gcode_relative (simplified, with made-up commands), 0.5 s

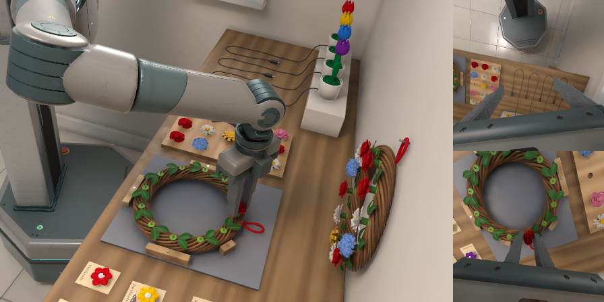R 501 -597 57, -1 0 -100, 77 64 -1, 26. L 441 -10 313, 0 0 -100, 0 100 0, 128. Camera 346 -1194 728, 14 75 -65, 99 -8 12

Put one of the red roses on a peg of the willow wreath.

T1 G91 G1 X-0.2 Y-0.1 Z-1.1 A0.2 B-0.3 C0.0 S50.5
